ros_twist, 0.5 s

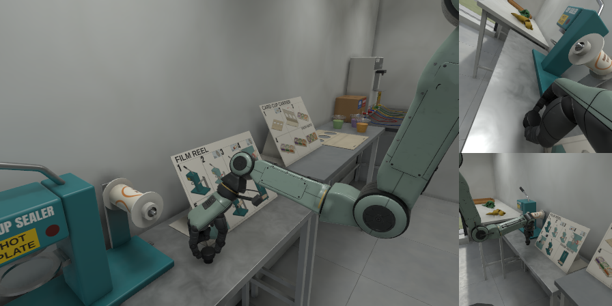R 534 183 797, 0 1 -100, 41 91 1, 20, tips 19 28 149, 20 82 150, 8 52 82, -14 49 73. Base. Camera 49 597 1297, 66 -69 -32, -73 -69 -1

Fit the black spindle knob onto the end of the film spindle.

twist: {linear: {x: 0.000, y: 0.000, z: 0.050}, angular: {x: -0.01, y: 0.01, z: 0.00}}
gripper: {position: 0.005}
thumb: {thumb_x: 0.000, thumb_y: 0.000, thumb_z: 0.000}
index: {index_x: 0.000, index_y: 0.000, index_z: 0.000}
middle: {middle_x: 0.000, middle_y: 0.002, middle_z: -0.008}
ring: {ring_x: 0.000, ring_y: 0.002, ring_z: -0.006}
cmd_vel: {linear: {x: 0.000, y: 0.000}, angular: {z: 0.000}}
